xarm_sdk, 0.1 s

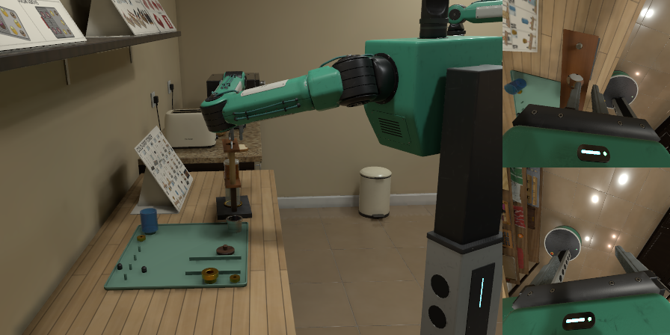R 374 -445 1349, 0 0 -100, 0 -100 0, 110. L 667 326 1141, -1 1 -100, -36 -93 0, 21. Camera -974 1066 1555, 86 -42 -29, -44 -90 -3
right.set_servo_cartesian([374.2, -445.3, 1348.8, -179.9, 0.1, 0.0])
right.set_gripper_position(850)
left.set_servo_cartesian([666.9, 326.5, 1140.8, -179.8, 0.4, -20.9])
left.set_gripper_position(163)

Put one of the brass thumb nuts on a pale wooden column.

right.set_servo_cartesian([374.2, -445.4, 1348.8, -179.9, 0.1, -0.1])
left.set_servo_cartesian([667.5, 326.7, 1155.9, -179.9, 0.4, -20.9])
